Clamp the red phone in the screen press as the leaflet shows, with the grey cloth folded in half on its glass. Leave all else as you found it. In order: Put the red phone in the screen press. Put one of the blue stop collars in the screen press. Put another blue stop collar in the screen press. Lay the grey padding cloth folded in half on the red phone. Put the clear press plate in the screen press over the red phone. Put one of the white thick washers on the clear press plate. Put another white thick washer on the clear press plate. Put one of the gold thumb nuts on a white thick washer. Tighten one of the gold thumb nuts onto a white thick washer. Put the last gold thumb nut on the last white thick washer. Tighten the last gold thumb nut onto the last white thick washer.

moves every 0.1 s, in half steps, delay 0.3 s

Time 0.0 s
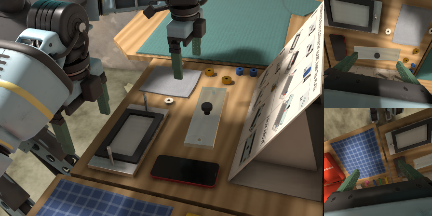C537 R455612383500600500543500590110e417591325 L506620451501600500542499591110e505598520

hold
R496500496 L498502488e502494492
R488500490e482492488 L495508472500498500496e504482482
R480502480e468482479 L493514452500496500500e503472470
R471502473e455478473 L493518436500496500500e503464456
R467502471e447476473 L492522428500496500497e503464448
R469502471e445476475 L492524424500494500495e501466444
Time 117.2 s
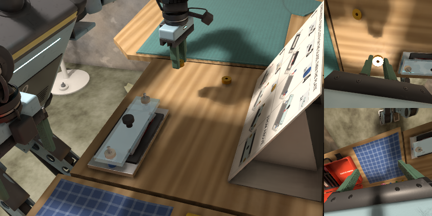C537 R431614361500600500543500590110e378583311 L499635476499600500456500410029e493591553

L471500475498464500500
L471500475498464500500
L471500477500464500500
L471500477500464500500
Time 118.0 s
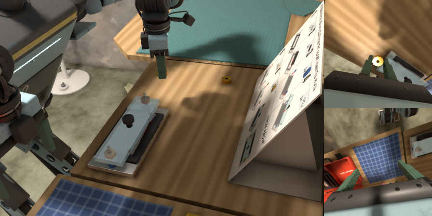C537 R431614361500600500543500590110e378583311 L487635465500600499509499400029e499588542

L473500475500464502500
L473504475500464500500
L475510477500464500500
L478516479500466500500
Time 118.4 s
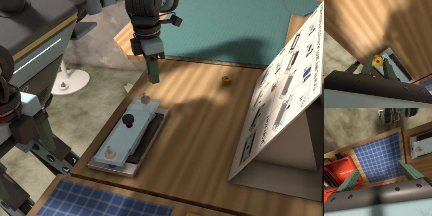C537 R431614361500600500543500590110e378583311 L482635460499600499533500406029e501587536

L482516482500474500500
L488510486500482500500
L494504494498490500500
L498502498
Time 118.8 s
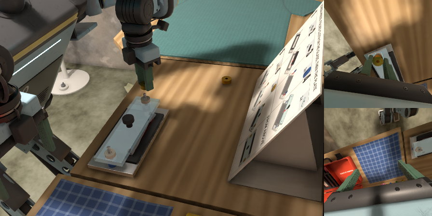C537 R431614361500600500543500590110e378583311 L477638455500600499556500417029e503586529

hold
hold
L502500500
L504500498
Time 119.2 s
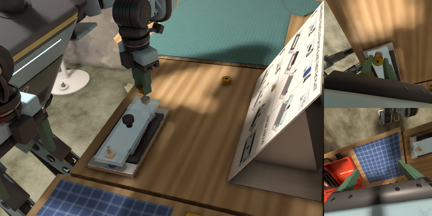C537 R431614361500600500543500590110e378583311 L476639454500600499561499421029e504587527

hold
L500502500
L500504500
L500506500
L500506500
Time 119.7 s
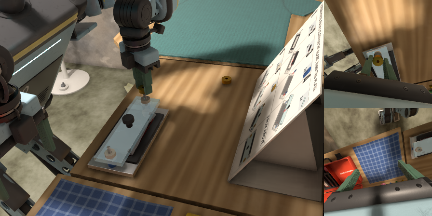C537 R431614361500600500543500590110e378583311 L476639454500600499561499421029e504587526

L498506500
L498504500
L500504500
L500504500
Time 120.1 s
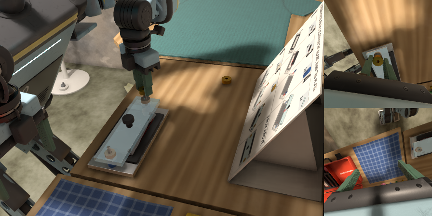C537 R431614361500600500543500590110e378583311 L476640454500600499561499421029e504588526

hold
hold
hold
L500502500
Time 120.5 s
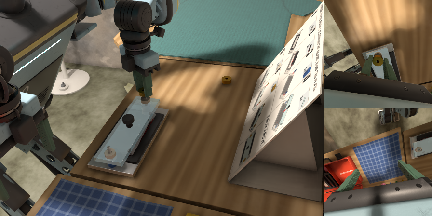C537 R431614361500600500543500590110e378583311 L476641454500600499561499421029e504588526

L500506500
hold
L500502500
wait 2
L500502500
